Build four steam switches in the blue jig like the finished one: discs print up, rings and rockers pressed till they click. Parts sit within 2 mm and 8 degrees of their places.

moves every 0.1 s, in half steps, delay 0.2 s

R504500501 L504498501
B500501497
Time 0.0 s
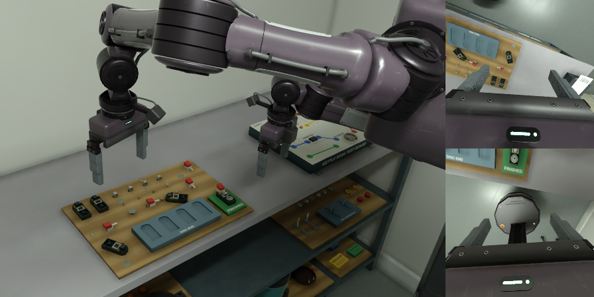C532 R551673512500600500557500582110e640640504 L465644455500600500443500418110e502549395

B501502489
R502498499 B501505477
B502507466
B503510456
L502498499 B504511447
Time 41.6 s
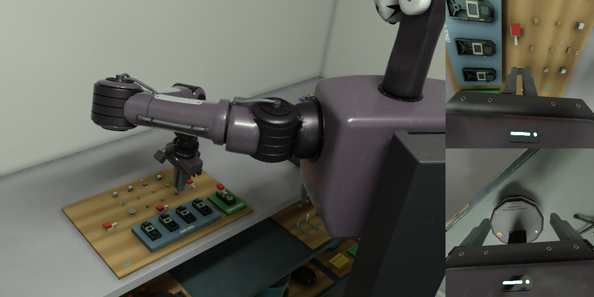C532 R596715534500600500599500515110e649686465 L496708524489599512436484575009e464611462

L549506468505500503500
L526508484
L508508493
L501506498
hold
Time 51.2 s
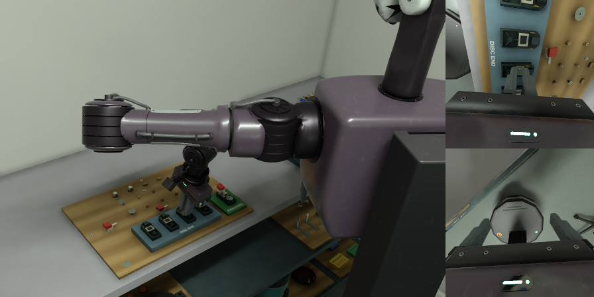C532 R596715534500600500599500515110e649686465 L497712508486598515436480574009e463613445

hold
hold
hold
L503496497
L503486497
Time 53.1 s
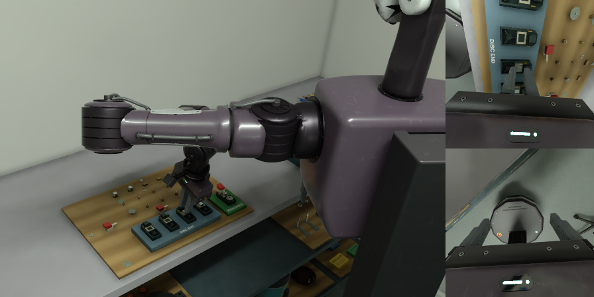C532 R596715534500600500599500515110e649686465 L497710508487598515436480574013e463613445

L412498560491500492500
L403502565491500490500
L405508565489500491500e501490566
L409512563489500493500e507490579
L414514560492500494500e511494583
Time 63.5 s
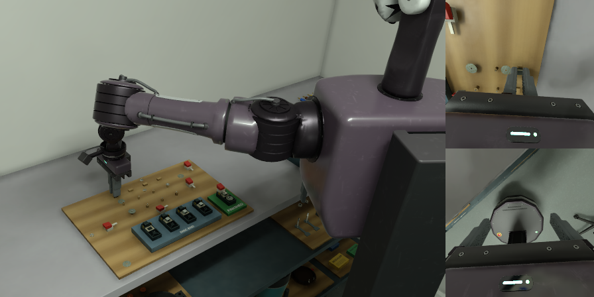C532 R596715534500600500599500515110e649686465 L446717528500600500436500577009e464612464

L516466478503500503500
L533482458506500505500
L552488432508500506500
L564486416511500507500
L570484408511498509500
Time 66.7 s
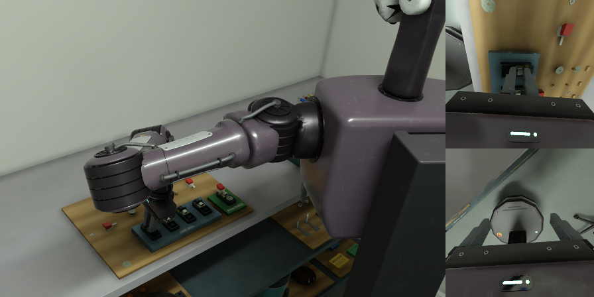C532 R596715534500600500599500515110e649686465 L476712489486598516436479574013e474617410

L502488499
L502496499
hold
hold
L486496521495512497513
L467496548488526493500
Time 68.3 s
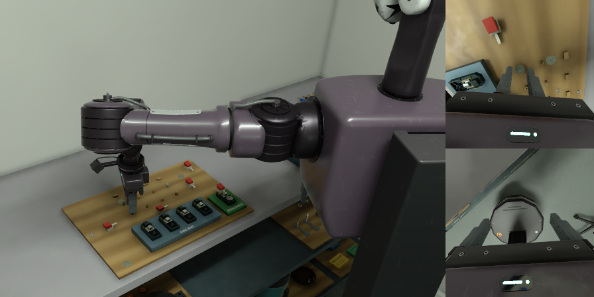C532 R596715534500600500599500515110e649686465 L461715510500600500469500595026e463613444

L502518499
L501514498
L503506497
hold
hold
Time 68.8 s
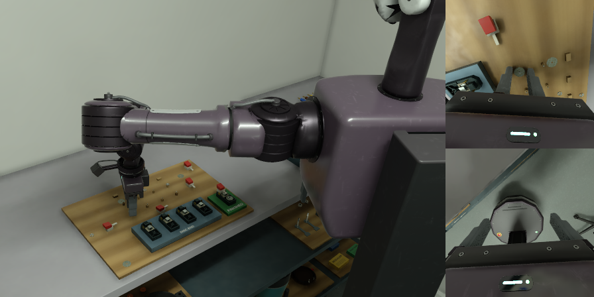C532 R596715534500600500599500515110e649686465 L460718511500600500469500595026e463613445

L502498499500500500490
hold
hold
hold
hold
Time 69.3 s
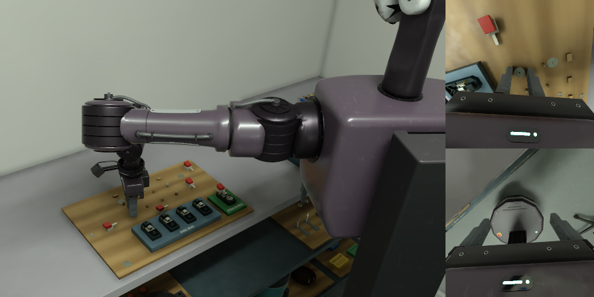C532 R596715534500600500599500515110e649686465 L461719511500600500469500595026e463613446

hold
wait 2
L501482498
L506466498500502500500
L527458500500516500500
L554462500500536500500
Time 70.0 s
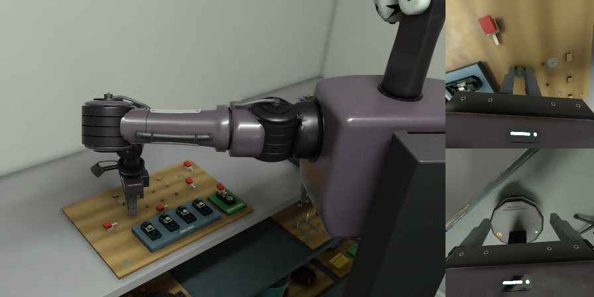C532 R596715534500600500599500515110e649686465 L461716511500600500469500595018e463613444

L589476502500558500500
L612492504500572500500
L622498503500580500500
Re499502502 L620500503500580500500e501492558
L616500502500576500500
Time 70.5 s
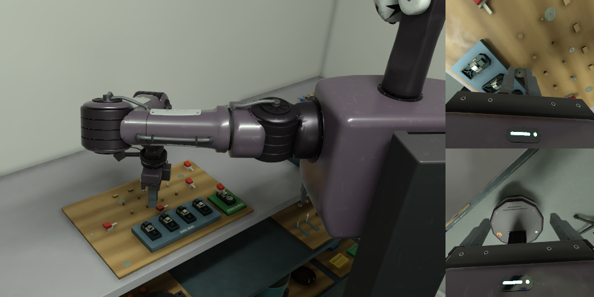C532 R596715534500600500599500515110e649686465 L482710512500600500517500599018e463612448

L606498503500570500500
L582502500500554500500
L552504501499534498500
L529502499499518498500
L514500498500508500500
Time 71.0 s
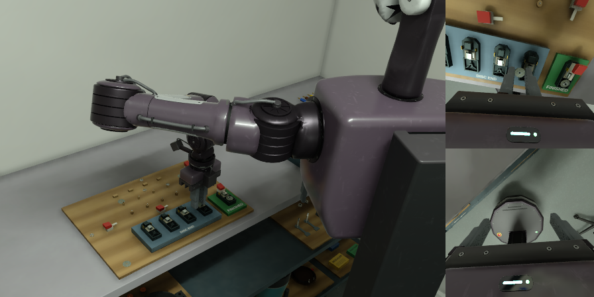C532 R596715534500600500599500515110e649686465 L508711513500600500572500570018e464611464

hold
L504498499
hold
hold
L501502498
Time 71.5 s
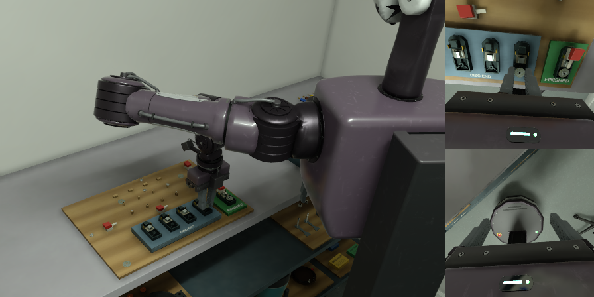C532 R596715534500600500599500515110e649686465 L511711513500600500576500565018e464611466

L501506498
L502506499
L502504499
L501504498
L501504498
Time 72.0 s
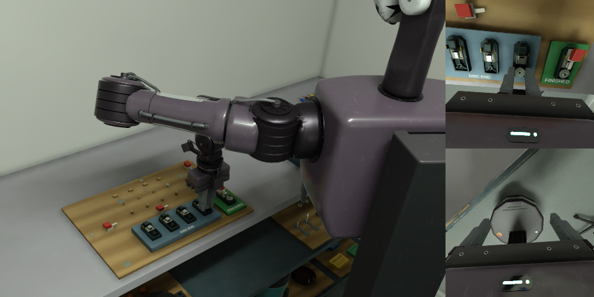C532 R596715534500600500599500515110e649686465 L511712513500600500576500565018e464611466

hold
hold
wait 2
L502500499502500499505
hold
L501500498500500500500
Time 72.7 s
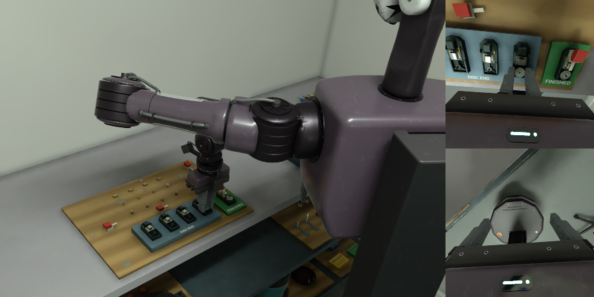C532 R596715534500600500599500515110e649686465 L511713513500600500576500565018e464611466

hold
hold
hold
hold
hold
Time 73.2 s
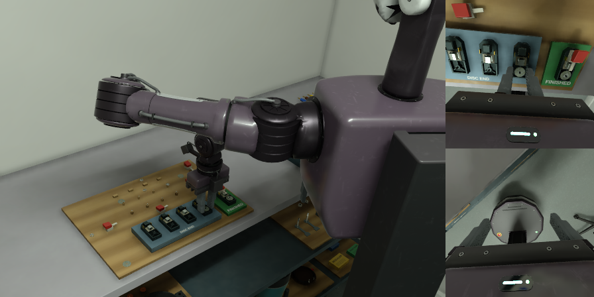C532 R596715534500600500599500515110e649686465 L511714513500600500576500565023e464612466

L502480499
L501466502500498500477
L496476516500482500500
L489494533500462500500
L481502554500440500500e511494536
L474502571500424500500e514492546
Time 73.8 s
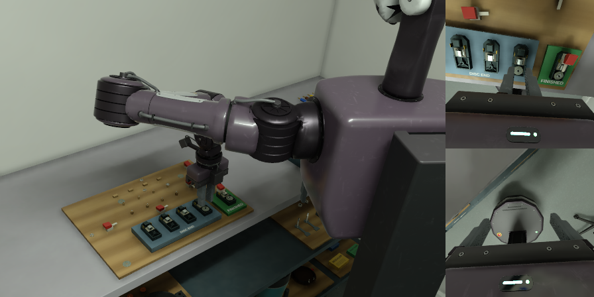C532 R596715534500600500599500515110e649686465 L509709517501600500566500575005e465611466

L471500578500416500500
L471502578501414502500
L471506576501414502500
L471508576500416500500
L472510573500418500500
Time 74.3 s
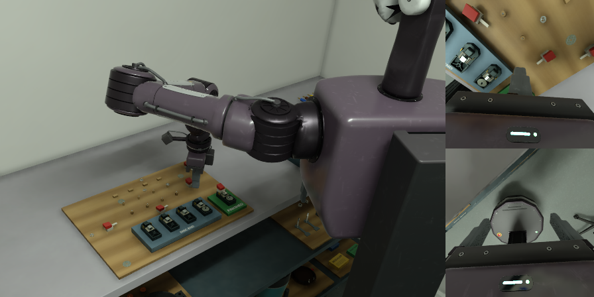C532 R596715534500600500599500515110e649686465 L501711538500600500494500600000e469611479

L476512566501426502500e528512550
L482510550501444502500e524506539
L488506531502464501500
L495502516502480499500
L500498506500492500500
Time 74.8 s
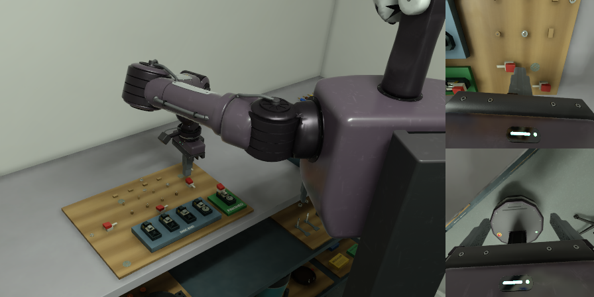C532 R596715534500600500599500515110e649687465 L495714554500600500438500579000e474613489

L500498500
hold
hold
hold
L501508498
L502520499
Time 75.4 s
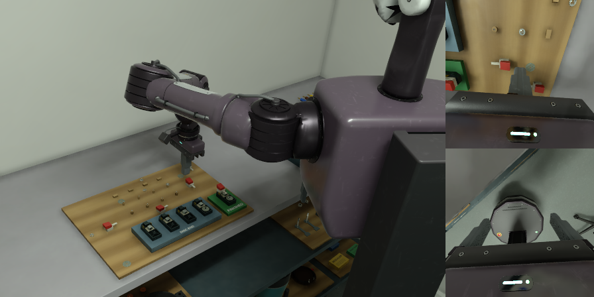C532 R596715534500600500599500515110e649687465 L494714555500600500435500576000e475614490

L502526499500498500500
L503524497
L503514497
L501506498
L499500502
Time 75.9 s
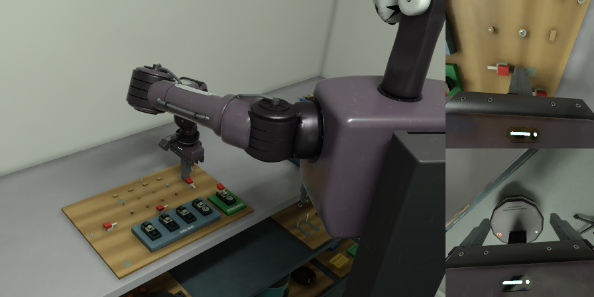C532 R596715534500600500599500515110e649687465 L494720555500600500435500576000e476616492

L494500506
L491500511
L488500514
L486500517
L483500520
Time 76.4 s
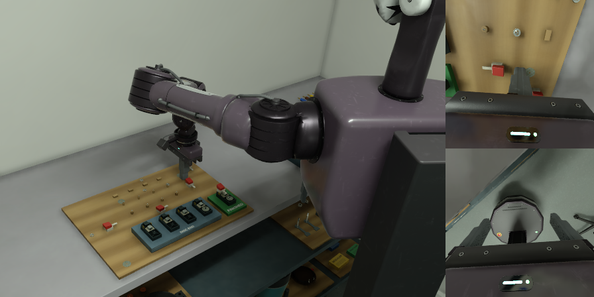C532 R596715534500600500599500515110e649687465 L492720557500600500435500576000e477617493

L481500520
L481500520
L483500520
L484500517
L490500514
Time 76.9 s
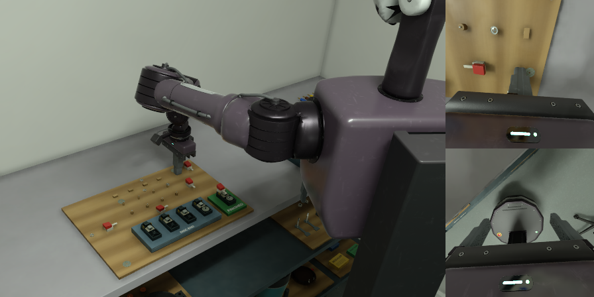C532 R596715534500600500599500515110e649687465 L487720563500600500435500576000e480618497

L493500511
L494500506
L497500503
hold
L502500499
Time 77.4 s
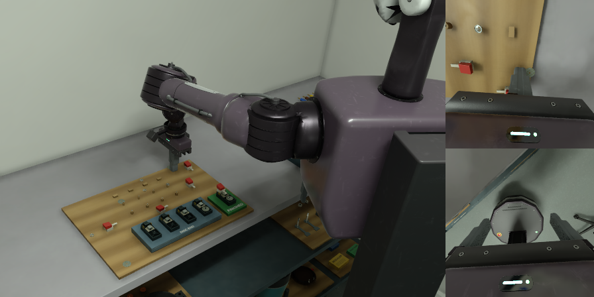C532 R596715534500600500599500515110e649687465 L484720567500600500435500576000e483618500

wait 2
L505492494
L506488494501506502527
L502488501502528499500
L495492506500556500500e513488515
L490494509500578500500e517486522
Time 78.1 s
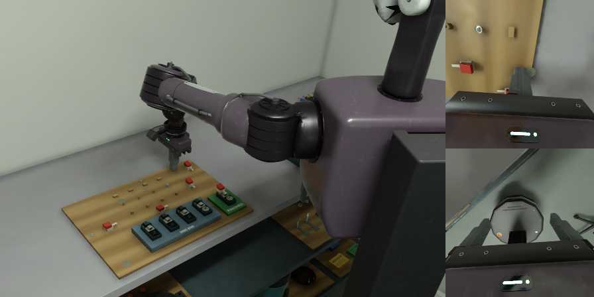C532 R596715534500600500599500515110e649687465 L484719566500600500438500579000e482617499

L491496513500590500500e522486523
L490498514500594500500e524488524
L490498514500596500500e523498520
Re499498504 L489498512501596502500e517508516
L489496512501594502500e519510513
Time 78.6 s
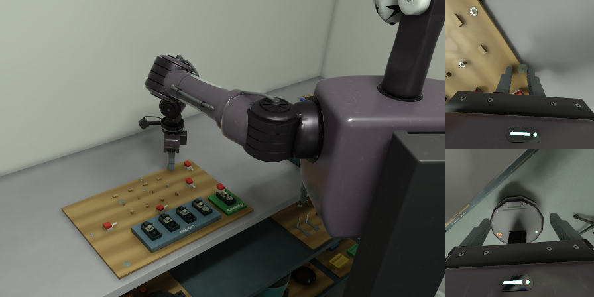C532 R596715534500600500599500515110e649687465 L481719570500600500512500599027e486613504

L492498509500580500500e519510513
L495502506500562500500e516510512
L497502503502534499500
L502504499
L503506495
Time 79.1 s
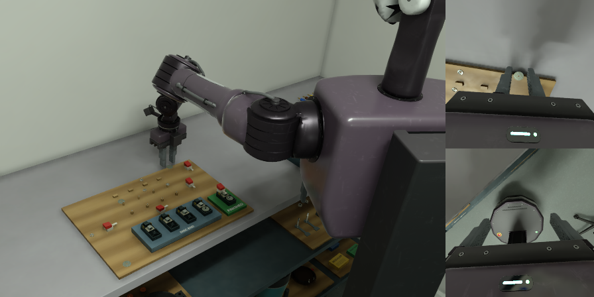C532 R596715534500600500599500515110e650686465 L478719573500600500575500566027e489615506

L503506497
L505504494
L506500494
hold
L505496494500500500489
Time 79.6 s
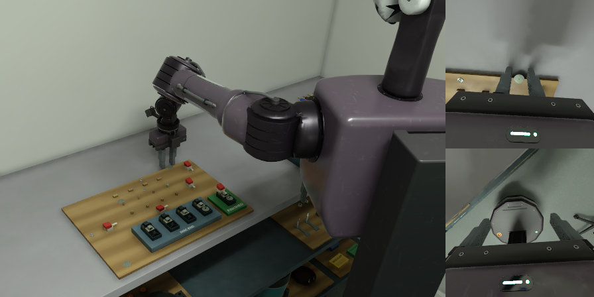C532 R596715534500600500599500515110e650686465 L479721572500600500576500565027e489616506

hold
hold
hold
hold
hold
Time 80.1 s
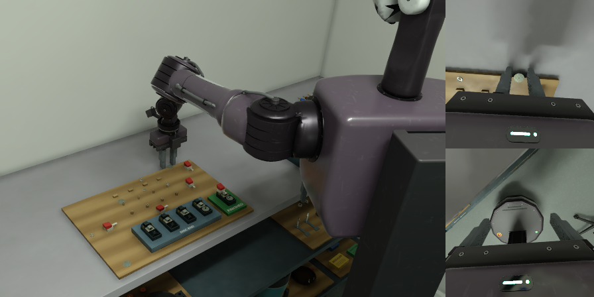C532 R596715534500600500599500515110e650686465 L479721572500600500576500565018e488615505

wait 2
L503492497
L504488499
L503488497
L504488493
L508474470
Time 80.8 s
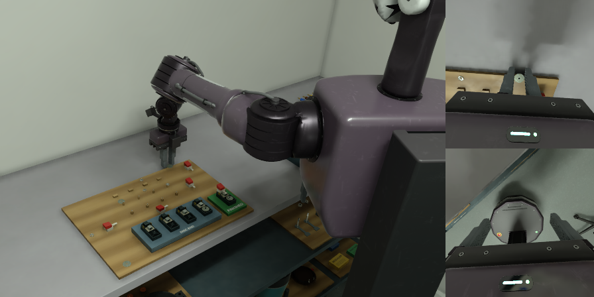C532 R596715534500600500599500515110e650686465 L479719572500600500576500565018e488615505

L516460443
L526466408
L535480383
L539486373
L539488373
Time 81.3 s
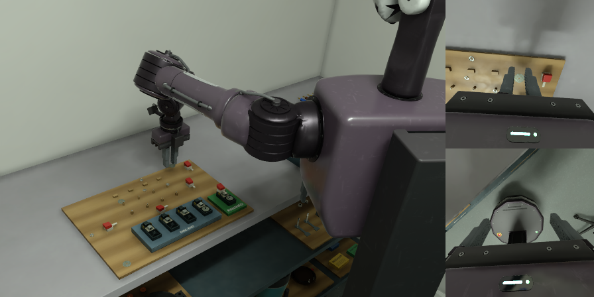C532 R596715534500600500599500515110e650686465 L483713557500600501576500565018e474608488

L539490373e464500409
L539490375e473502410
L538494378
L536498386
L526502415
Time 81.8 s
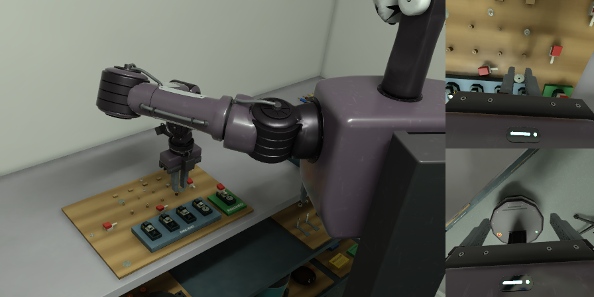C532 R596715534500600500599500515110e649687465 L493710523500600501576499565018e463609460

L517504445
L510504470
L505502488
L503500495
hold
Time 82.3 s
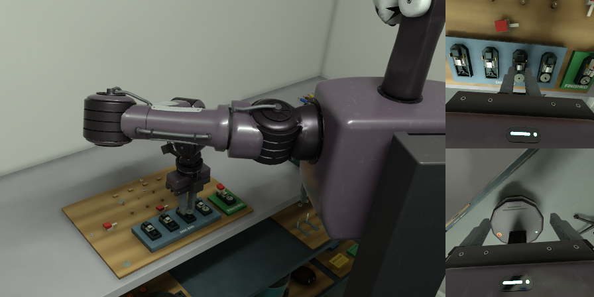C532 R596715534500600500599500515110e649687466 L498711506500600501576500565018e462612449

hold
hold
L502502499
L502506499501500502500
L502506499
L502504499
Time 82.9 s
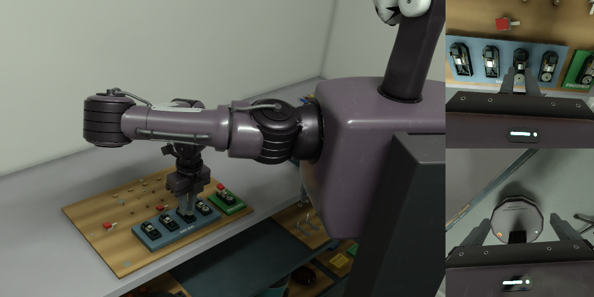C532 R596715534500600500599500515110e649687466 L498712506500600500576500565018e462612449

L501502498
L501502498
hold
hold
hold
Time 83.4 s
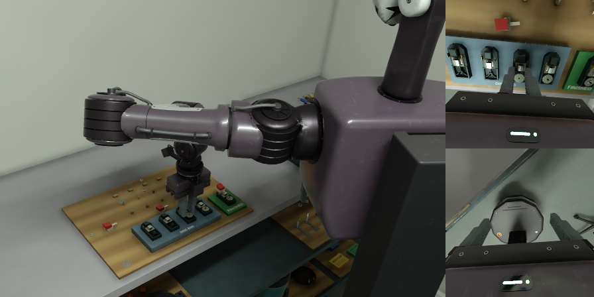C532 R596715534500600500599500515110e649687466 L498713506500600500576500565018e463612450

L502500499
L504500499500500500505
hold
L501500498
hold
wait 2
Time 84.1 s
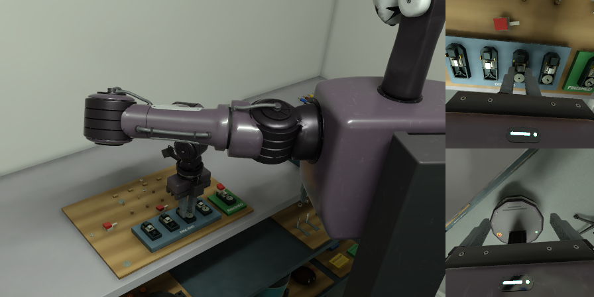C532 R596715534500600500599500515110e649687466 L498714506500600500576500565023e463612450

hold
hold
L502480499
L501466496500500500477
L487476479
L470492457
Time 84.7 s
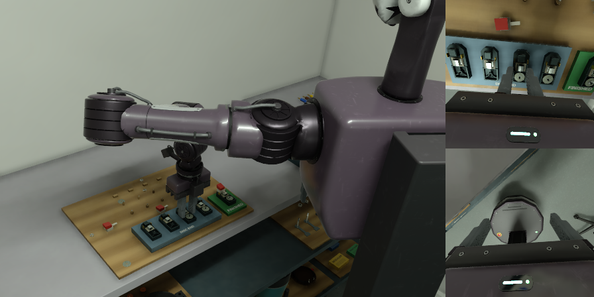C532 R596715534500600500599500515110e649687466 L498711506500600501576500565023e463612448

L453500435e510512403
L439502416e523504382
L433502405e535492381
L432502406
L433500412
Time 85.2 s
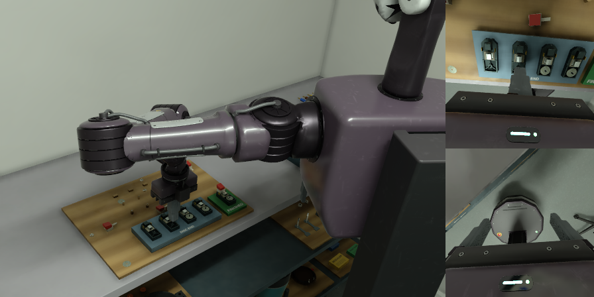C532 R596715534500600500599500515110e649686465 L486710490500600501576500565000e468614421

L440504420
L455520436
Re501500502 L470536457e514502479
L485534477
L496522493
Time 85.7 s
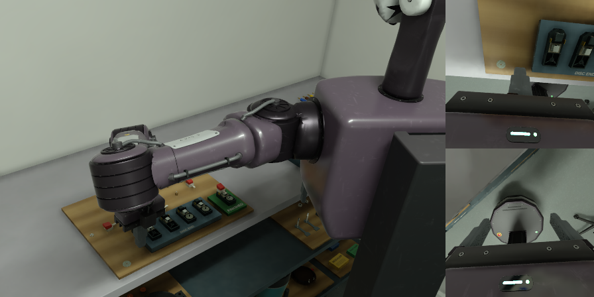C532 R596715534500600500599500515110e649686466 L471713469500600500576500565000e478612403

hold
L504500499
hold
hold
L502508499
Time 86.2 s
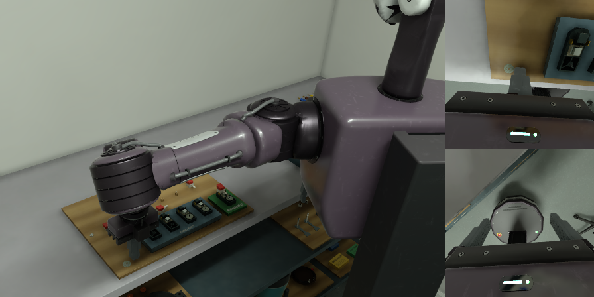C532 R596715534500600500599500515110e649686466 L469717467500600500576500565000e478612403

L502516499
L502514499
L502506499
L499502496
L496500493
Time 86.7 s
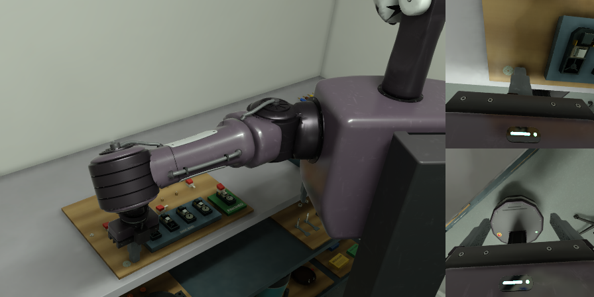C532 R596715534500600500599500515110e649686466 L469720467500600500576500565000e477612404

L490500488
L488500487
L487500485
L485500484
L485500484e505502490
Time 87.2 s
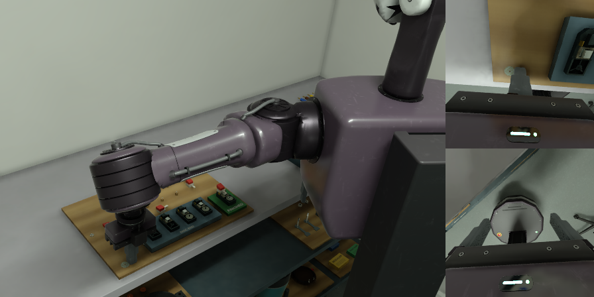C532 R596715534500600500599500515110e649686466 L467720466500600500576500565000e478611403

L487500485e506502494
L490500488e503500495
L491500490e501500498
L493500492e499500498
L496500493e499500498
